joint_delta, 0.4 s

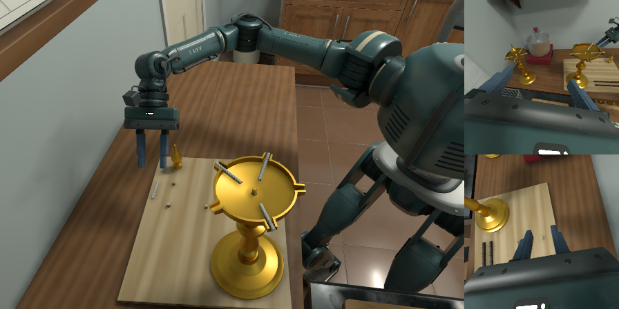R joints 102 66 -98 78 -59 62 -44, 573 -360 159, 41 50 -76, 77 -64 -1, 36. L joints 79 63 -16 131 -93 87 13, 385 218 419, 82 -44 -37, -56 -74 -37, 110. Torso joints 320. Base. Camera 740 126 667, -45 -55 -70, -79 62 1

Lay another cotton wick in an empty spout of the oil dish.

R459480435447481470463500 L501500500500501501500500 B500500500
